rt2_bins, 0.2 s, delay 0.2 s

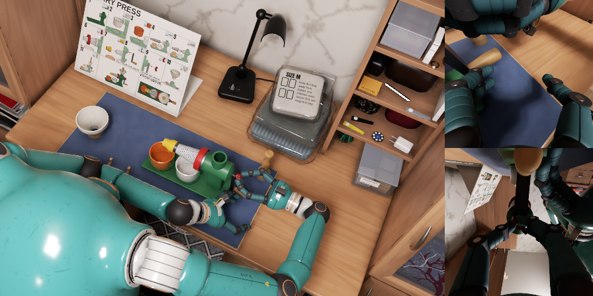R 463 -267 134, 0 100 0, -99 0 -14, 8, tips 0 -14 145, 12 3 144, -12 19 148. L 402 -298 46, 62 -54 -57, -66 -75 0, 81, tips 0 49 145, 12 -49 147, -12 -48 147. Base. Camera -270 -451 1442, 51 18 -84, 45 -89 8

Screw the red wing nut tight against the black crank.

0 129 116 128 126 102 128 195 128 126 128 128 135 129 128 128 128 127 128 129 128 128 128 88 128 128 128 128 129 128 128 128 128 128 128 128
